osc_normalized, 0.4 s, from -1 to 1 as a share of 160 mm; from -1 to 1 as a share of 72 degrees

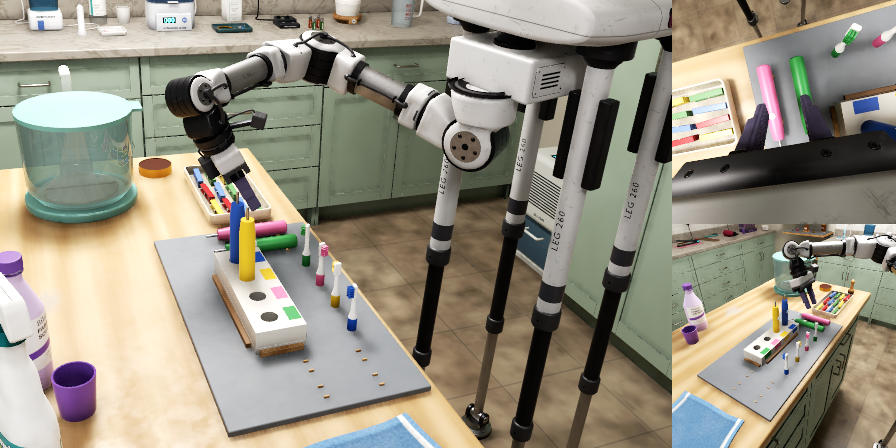R 642 -173 108, -44 14 -89, 29 96 1, 41. Camera 1312 873 692, -57 -68 -45, -78 62 6

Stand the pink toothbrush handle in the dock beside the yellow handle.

[-0.040, -0.151, -0.202, 0.045, 0.138, -0.004, 0.26]
